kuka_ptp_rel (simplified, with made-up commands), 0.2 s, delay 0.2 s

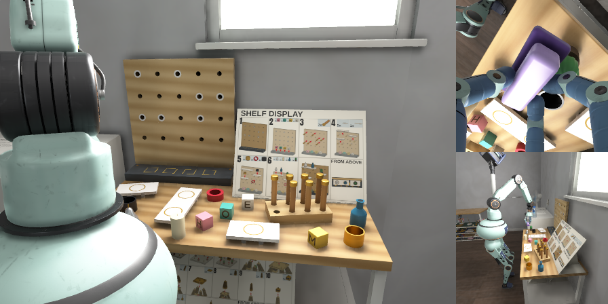R joints -32 41 110 -14 39 36, 346 201 120, -15 -20 -97, 98 12 -18, 25, tips 0 -27 147, 13 12 144, -13 12 144. Torso joints 301. Base. Camera -424 -311 502, 93 15 -33, 15 -99 -2

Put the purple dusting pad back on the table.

PTP_REL {A1 0.33, A2 3.21, A3 0.59, A4 -5.26, A5 -5.73, A6 6.19}
GRIP(10.4)
